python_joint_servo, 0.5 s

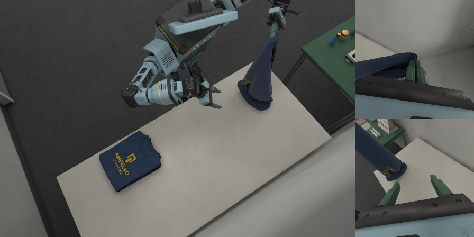R joints -38 116 85 115 109 -59 6, 487 -206 444, 49 55 -68, 75 -67 0, 80. L joints 161 54 -105 104 -41 27 44, 488 122 660, 52 -84 -12, -41 -37 83, 3. Torso joints 463. Base. Camera 804 -687 1623, -30 20 -93, 66 75 -5
right.servo_j([-0.666, 2.021, 1.480, 2.009, 1.905, -1.026, 0.105])
right.gripper.move(0.080)
left.servo_j([2.802, 0.948, -1.824, 1.812, -0.713, 0.477, 0.777])
left.gripper.move(0.003)
torso.move(0.463)
base.move(0.000, 0.000, 0.000)

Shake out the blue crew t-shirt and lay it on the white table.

right.servo_j([-0.687, 1.879, 1.510, 2.028, 2.006, -1.035, -0.074])
left.servo_j([2.704, 0.795, -1.583, 1.621, -0.913, 0.644, 0.662])
left.gripper.move(0.000)
